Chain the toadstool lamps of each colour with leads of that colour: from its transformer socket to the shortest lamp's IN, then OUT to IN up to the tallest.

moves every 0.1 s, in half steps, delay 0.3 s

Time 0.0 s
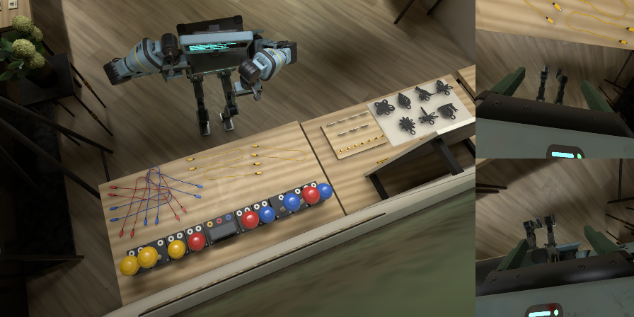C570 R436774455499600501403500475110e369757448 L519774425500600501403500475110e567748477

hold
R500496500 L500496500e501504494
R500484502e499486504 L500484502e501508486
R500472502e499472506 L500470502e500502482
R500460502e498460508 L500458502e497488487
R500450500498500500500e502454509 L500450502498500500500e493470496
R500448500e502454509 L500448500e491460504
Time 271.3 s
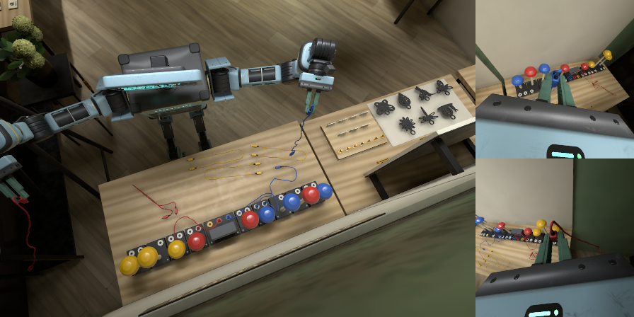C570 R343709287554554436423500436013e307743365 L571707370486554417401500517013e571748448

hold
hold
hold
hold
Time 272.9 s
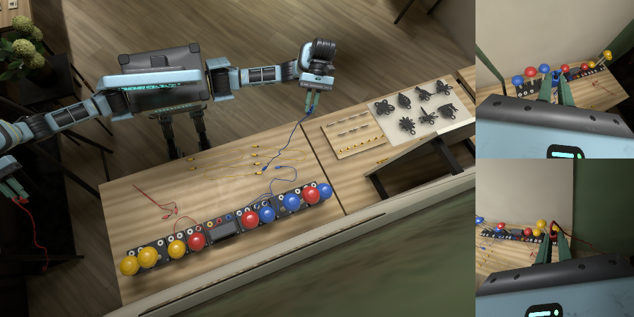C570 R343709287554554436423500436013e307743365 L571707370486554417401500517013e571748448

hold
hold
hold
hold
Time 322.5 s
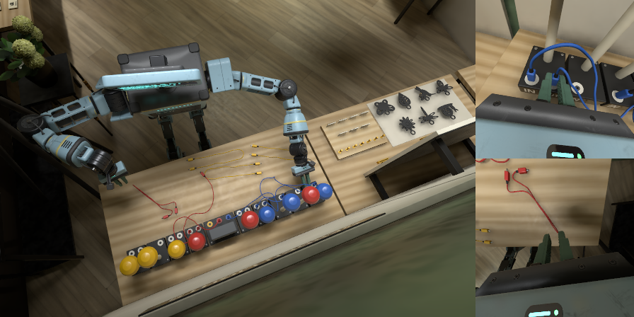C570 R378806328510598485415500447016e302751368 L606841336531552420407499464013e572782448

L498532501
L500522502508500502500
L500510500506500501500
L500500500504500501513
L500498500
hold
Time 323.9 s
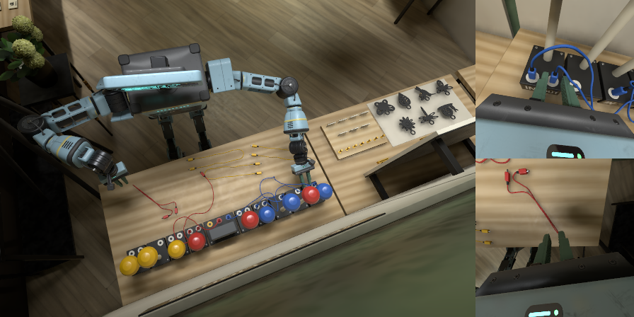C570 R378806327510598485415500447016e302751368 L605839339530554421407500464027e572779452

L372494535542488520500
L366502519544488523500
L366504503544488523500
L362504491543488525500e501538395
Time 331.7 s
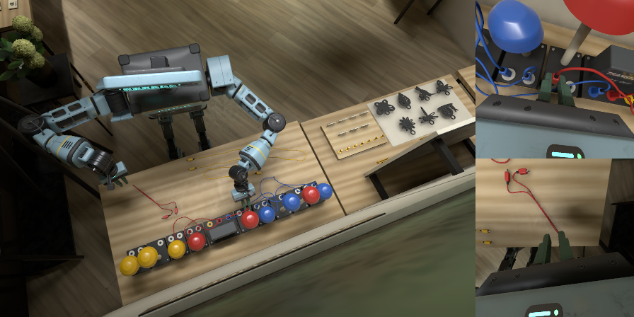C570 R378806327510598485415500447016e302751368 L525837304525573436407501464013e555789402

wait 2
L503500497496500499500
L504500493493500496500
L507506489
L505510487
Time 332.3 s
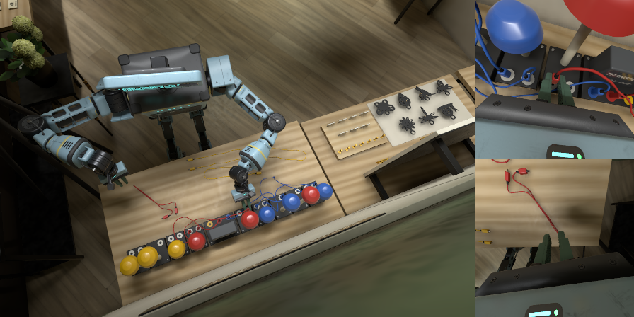C570 R378806327510598485415500447016e302751368 L525837304525573436407500464013e555789402

L502514490
L501514496
L500510502
L498504508
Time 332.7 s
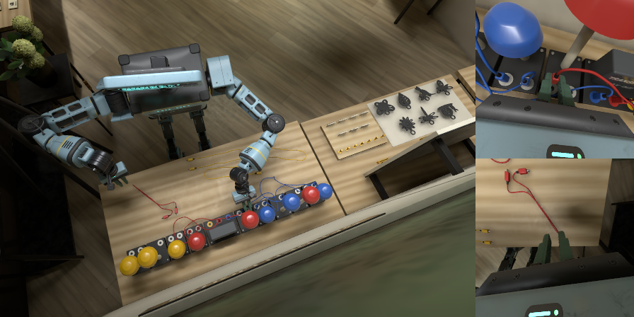C570 R378806327510598485415500447016e302751368 L526838302526570434407500464013e555790402

L494502517
L490500526
L485500536
L483502543e514496520
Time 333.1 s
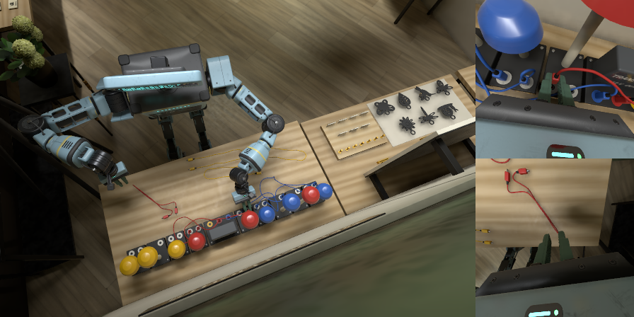C570 R378806327510598485415500447016e302751368 L526840303526570434407500464013e555791402

L485502544
L484502539
L489496530
L494482515
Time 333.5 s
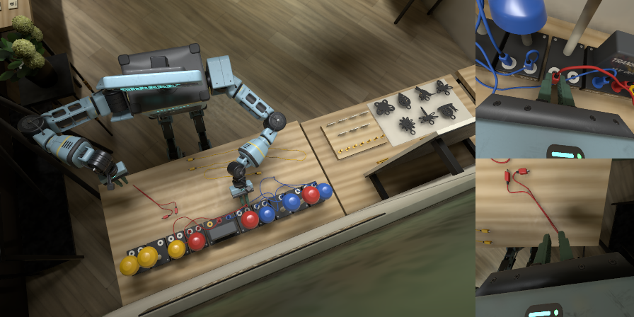C570 R378806327510598485415500447016e302751368 L523840311526570434407500464013e557791406

L503476495
L508476477
L513486464
L517498457
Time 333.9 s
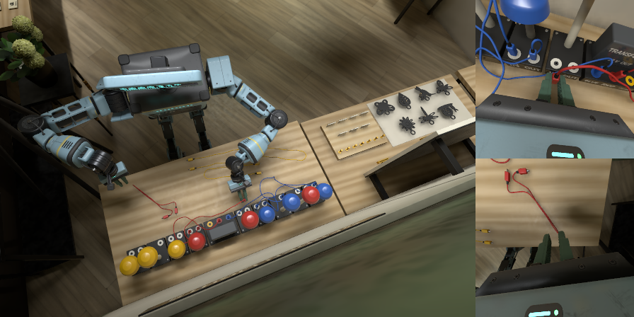C570 R378806327510598485415500447016e302751368 L521838316526570434407500464013e559791409

L513508464
L510510476
L505506487
L501502494e499494496
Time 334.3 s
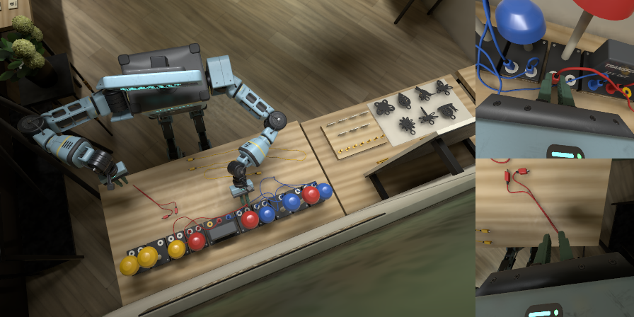C570 R378806327510598485415500447016e302751368 L524836308526571434407500464013e557790406

L500502498
hold
hold
hold
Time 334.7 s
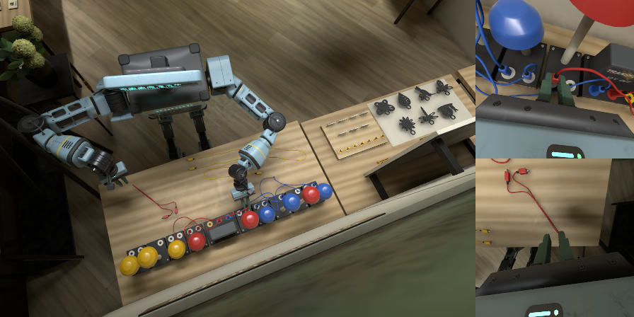C570 R378806327510598485415500447016e302751368 L525837305526571434407500464013e556790404

hold
L502504500498498500500
L502510499496498499500
L502512499496500499500
L500510500
L500510500
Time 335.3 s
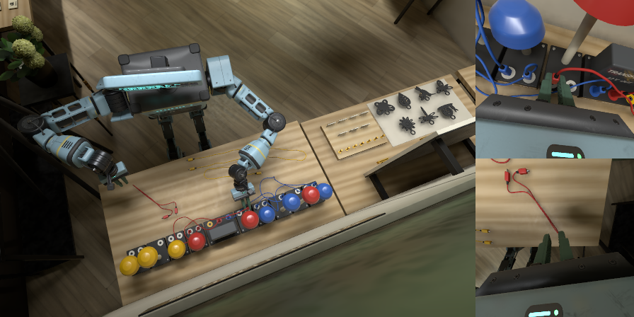C570 R378806327510598485415500447016e302751368 L525838305527570434407500463013e556790404

L500512500
L500516502
L499518504502500500500
L499516504504498501500
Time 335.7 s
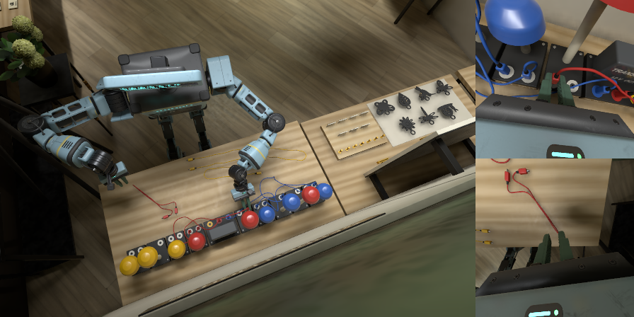C570 R378806327510598485415500447016e302751368 L525840305527569433407500463013e556792404

hold
hold
L499524504
L499534504506502501500
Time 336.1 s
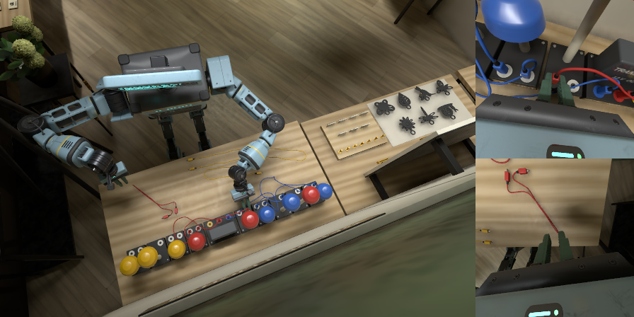C570 R378806328510598485415500447016e302751368 L525842305527568432407500463013e555793404

L499536504
L499538506507500504500
hold
hold
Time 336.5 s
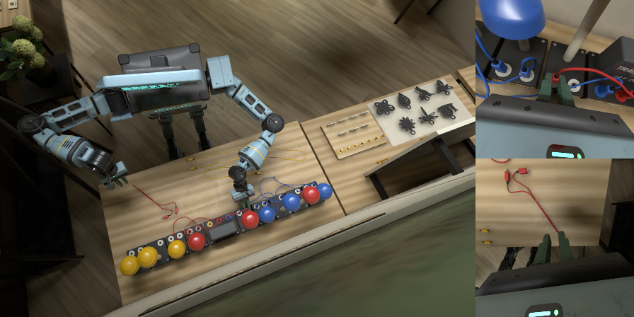C570 R378806328510598485415500447016e302751368 L525843305527568432407500463013e555793404

hold
R479500474500494500500 L499528504508500502500
R453500448500486500500 L500518502506500501500
R431500428500480500500 L500508502
R423500420500476500500e488512514 L500500500504500501513
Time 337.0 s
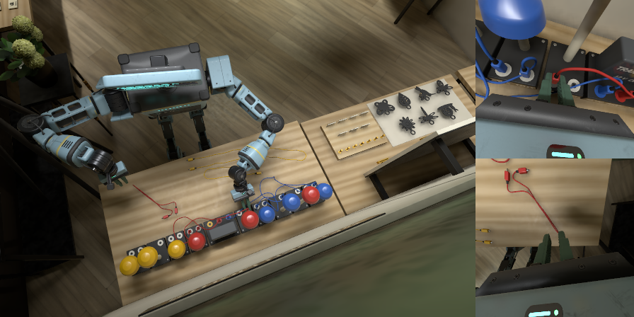C570 R378806328510598485415500447016e302751368 L525843305527568432407499463013e555794404

R439500438500480500500e494500509 L500498500502500500500
R462498462498486501500e500502500 L500496502
R481498483498492501500 L498490508e506488501
L494484517
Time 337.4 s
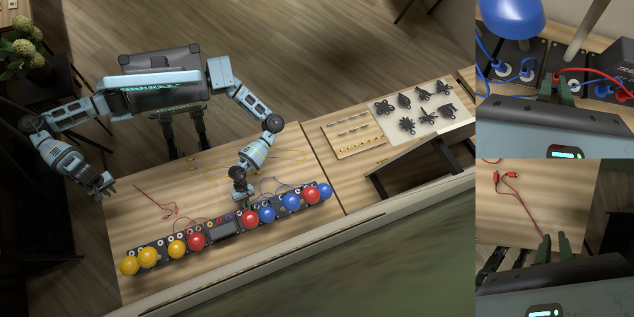C570 R365806314512598487423501436016e299755372 L525843305527569432407500463017e555794404

R500500498 L487468530
L480460542504496501510
L467460550513486507500
L456466553522474511500e486482472
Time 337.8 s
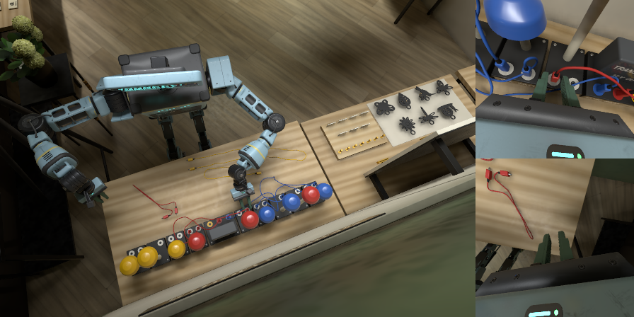C570 R359806309513598487428500431016e299755372 L524841307527569433407500463026e556792405

L445476550529468517500e470488454
L434486544530464520500e458498445
L426496536532462522500e447504438
L422498524529460524500e440506440
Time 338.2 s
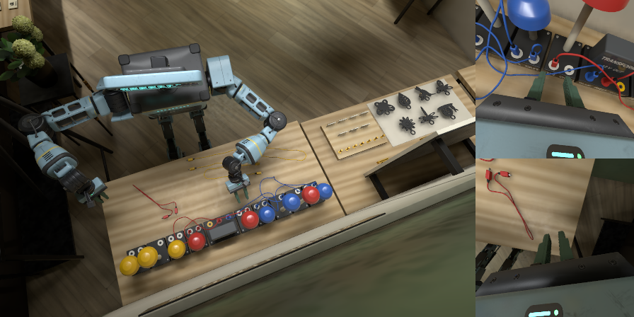C570 R359806308513598487428500431016e299755372 L518832317530576442412499453036e556789404

L421500514526462527500e439504444
L419502505524462528500e440502451
L418502497524462530500e439508456
L418500489521462532500e439512463
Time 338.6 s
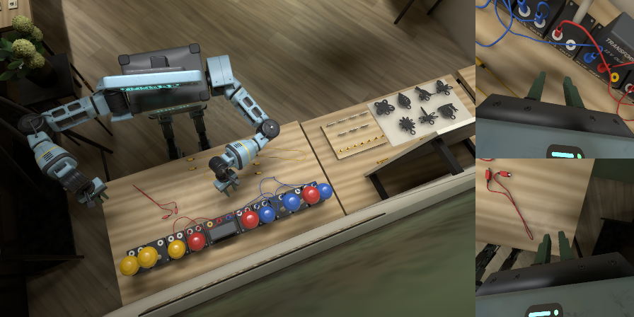C570 R359806308513598487428500431016e299755372 L502830325529591469429499430036e546789391

L422504483517464533500
L423504479514464534500
L424502475512462536500
L422502473510462535500
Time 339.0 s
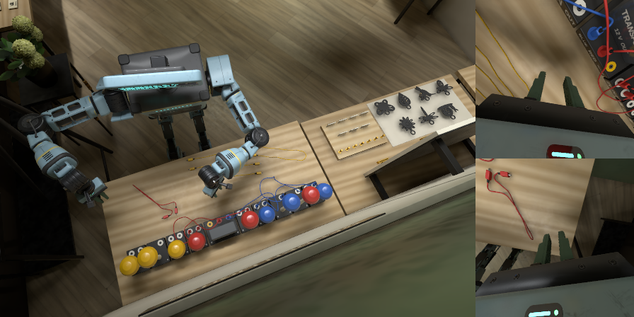C570 R359806308513598487428500431016e299755372 L484830325513599493452500412036e532790381

L425502472506464536500
L425502470504462536500
L425506470501462537500e473526500
L426506468497462536500
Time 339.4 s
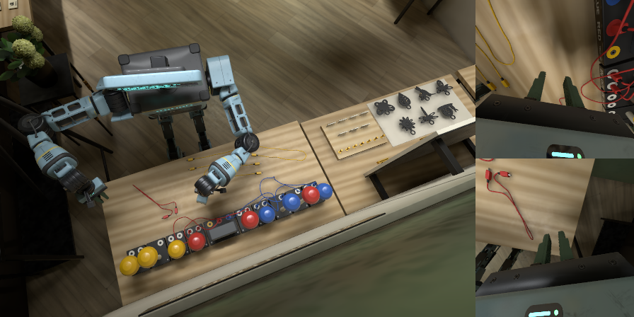C570 R359806308513598487428500431016e299755372 L467830320487599503479500402036e521795377

L428510464495462536500
L431514463491464537500
L433524463489464536500
L441532465488462534500
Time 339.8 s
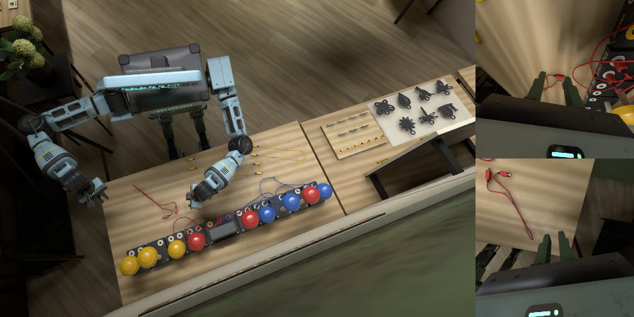C570 R359806308513598487428500431016e299755372 L450831313460592497509500400036e514801376

L455538473487468528500
L470538480489476522500
L482530489492484515500
L489518495
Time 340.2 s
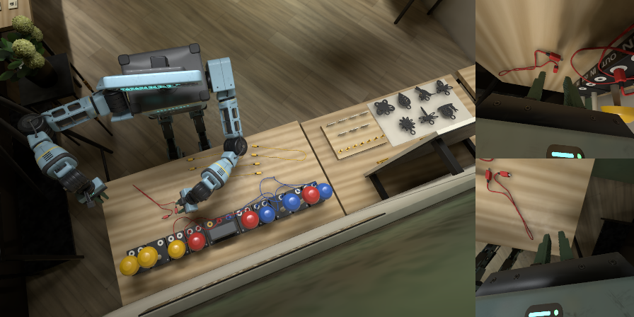C570 R359806308513598487428500431016e299755372 L435836305441577477537501407036e508812381

L495510497498498501500
L498506500
hold
hold
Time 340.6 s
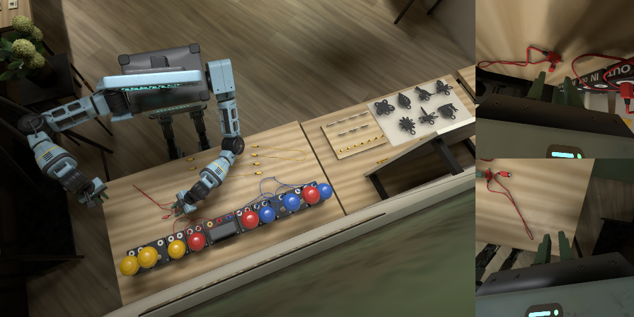C570 R359806308513598487428500431016e299755372 L430842302436569465548501412036e505819385

hold
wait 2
L472496489500506500492e482482481
L445492479500514500500
L440500477500516500500
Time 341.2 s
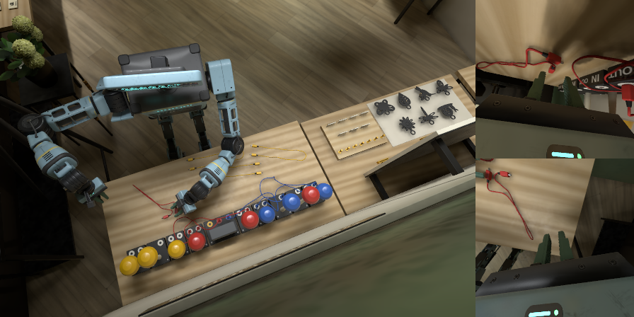C570 R359806308513598487428500431016e299755372 L430843302436568465548500413036e505820386

L449514482500514500500
L472524489
L493530496
L500534500
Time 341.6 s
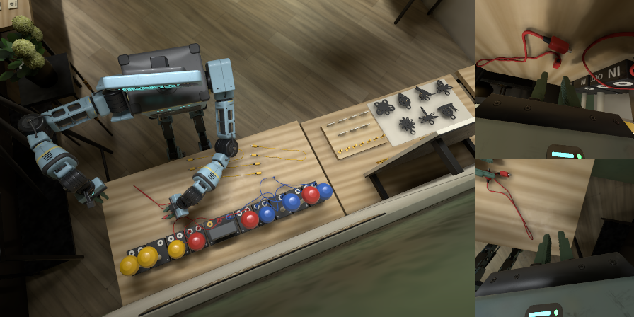C570 R359806308513598487428500431016e299755372 L420843298433568471540500408028e497814381

L500528500
L500518500
L500512500
L502510500
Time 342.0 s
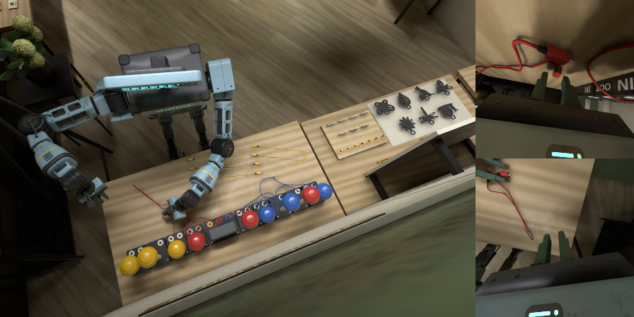C570 R359806308513598487428500431016e299755372 L417849297432568472538500408028e492814380

L500508500
hold
hold
L502504500
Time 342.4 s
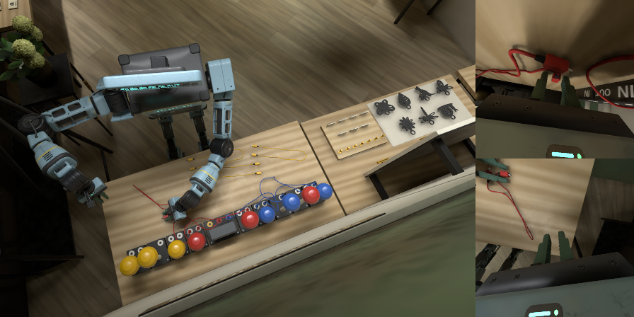C570 R359806308513598487428500431016e299755372 L417851297432568472538500408028e491815380

R500500500 L504500499500500498472
hold
hold
hold
L498498500
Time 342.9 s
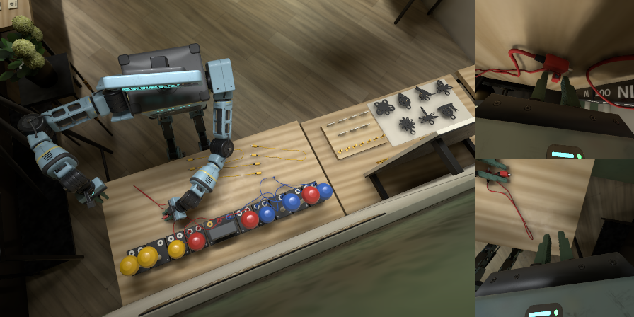C570 R359806308513598487428500431016e299755372 L418851297432568472538500408020e491815380

L488492497500502498500
L477482492501506494500
L465460490506516485500
L468442494508526475500
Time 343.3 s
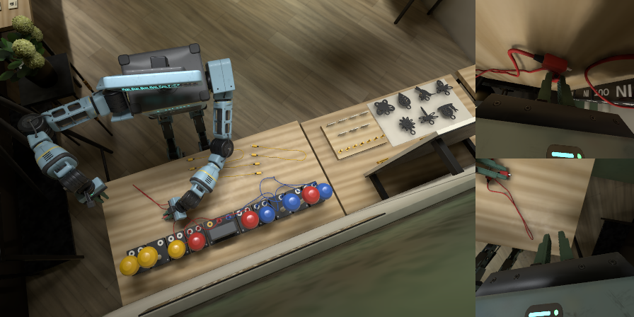C570 R359806308513598487428500431016e299755372 L418851296433568472538500408013e491815380

L505432514507534469500
L551438535506536465500
L580452542505536464500
L590464544503536464500e551470485
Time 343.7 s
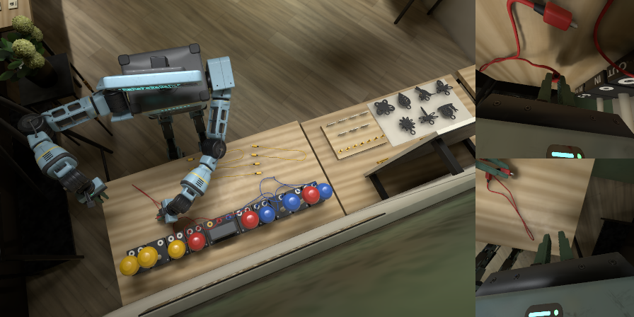C570 R359806308513598487428500431016e299755372 L412841295439578485524500403013e482802373

L594476543501536463500
L595484541499536463500
L597490542496536464500
L599492540494536464500
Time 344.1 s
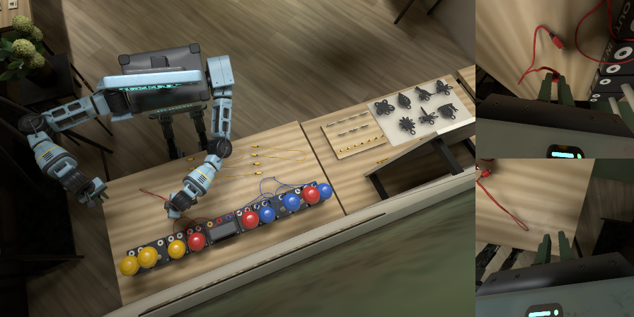C570 R359806308513598487428500431016e299755372 L429831304461592500496499400013e489792370

L602496539490538465500e574494510
L599496534488538466500e584480512
L599498532486536466500e588474517
L602500531483536467500e587480525
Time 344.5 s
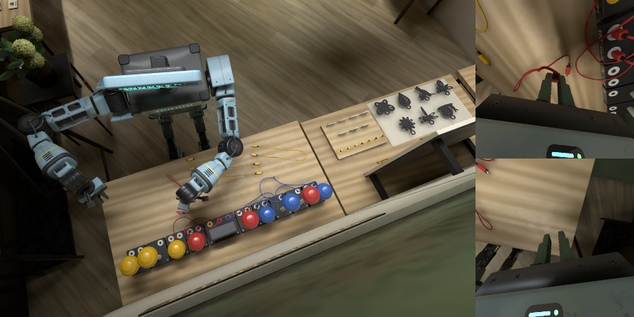C570 R359806308513598487428500431016e299755372 L450829313488599503469499405013e502791370

L603500527483536469500e587488533
L602500520480536471500e585490539
L602502512478536472500e585490547
L601500500476534474500e582486553
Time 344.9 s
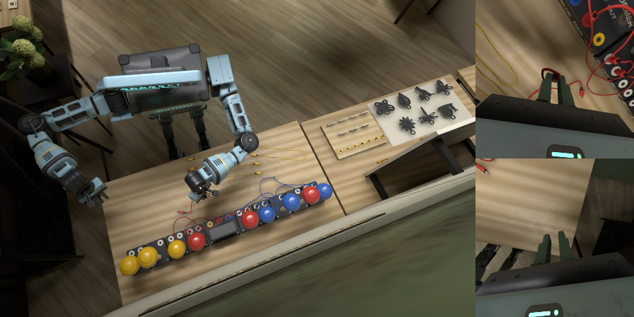C570 R359805308513598487428500431016e299755372 L472828320512599490443499418013e521786374

L600506485473534475500
L592510467472536479500
L581518447472536481500
L563526433471532483500
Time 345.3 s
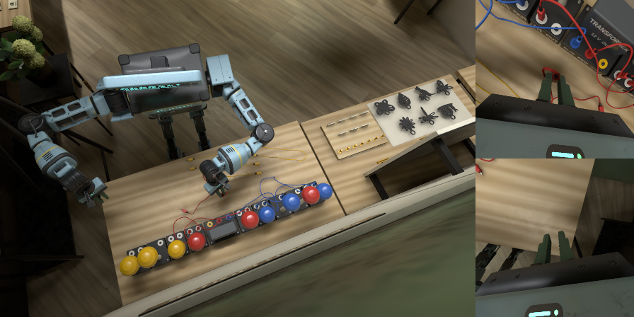C570 R359806308513598487428500431016e299755372 L495829321527591468423500436013e540784384

L545528433476524488500
L528524445483518492500
L516518461
L509512473496502499500
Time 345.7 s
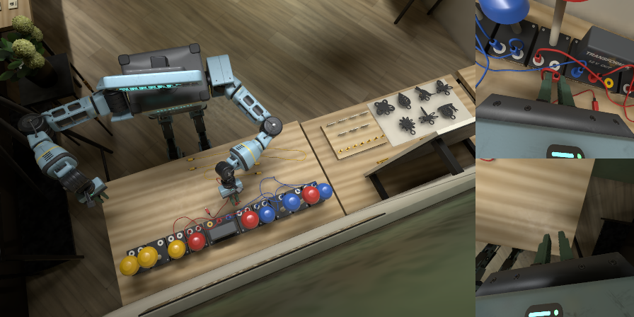C570 R359806308513598487428500431016e299755372 L511833309527578443409501458013e551785395

L504506484
hold
L500500498
hold
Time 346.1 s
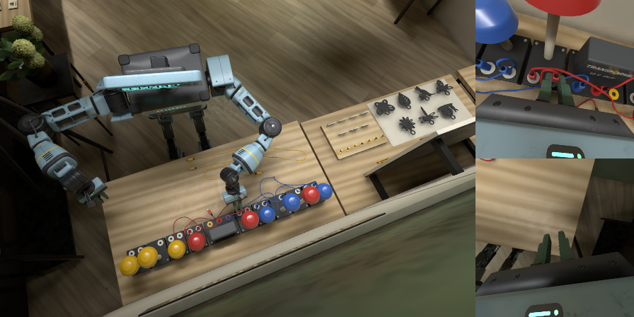C570 R359806308513598487428500431016e299755372 L515837301525573437407501464013e550788395

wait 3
L499506504500500502500
L499510506
L501512502
L500514500
